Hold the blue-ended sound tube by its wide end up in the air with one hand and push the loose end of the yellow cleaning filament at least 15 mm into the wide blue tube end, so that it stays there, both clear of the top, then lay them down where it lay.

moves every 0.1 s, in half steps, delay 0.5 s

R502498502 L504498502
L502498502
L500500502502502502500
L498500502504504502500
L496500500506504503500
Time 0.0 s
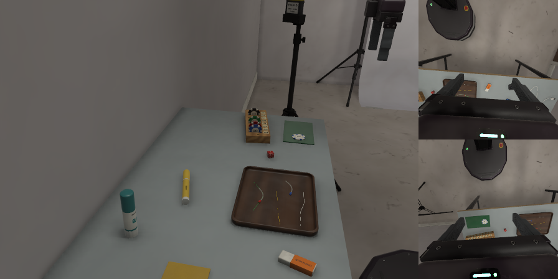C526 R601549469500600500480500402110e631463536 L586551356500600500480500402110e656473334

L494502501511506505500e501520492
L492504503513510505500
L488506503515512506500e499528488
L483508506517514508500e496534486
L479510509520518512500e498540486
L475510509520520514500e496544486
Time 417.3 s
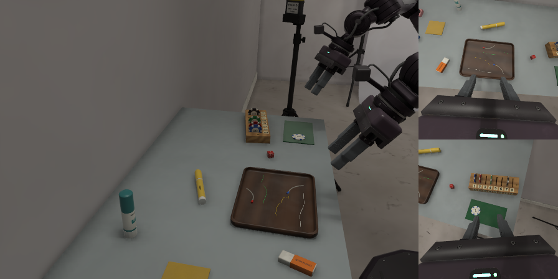C526 R572584502451587492485500599040e662525558 L560586404444582512520500598055e637550337

hold
hold
hold
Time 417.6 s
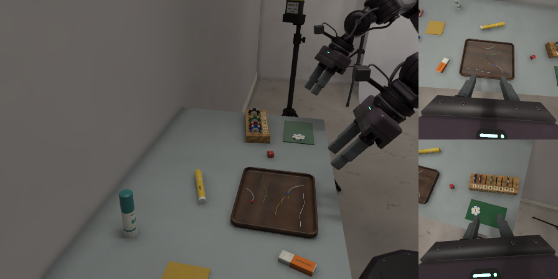C526 R572584502451587492485500599040e662525558 L560586404444582512520500598055e637550337

done
